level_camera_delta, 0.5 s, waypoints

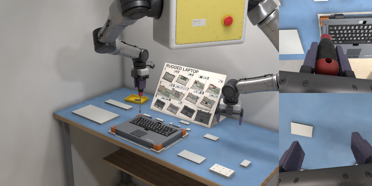R 430 709 1544, 6 98 17, 94 0 -34, 94. L -5 617 1800, 0 100 0, 59 0 -81, 31. Base. Camera 829, 0 34 94, 100 1 0

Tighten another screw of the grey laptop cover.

R500500500500500500500 L498499501501367500491 B500500500
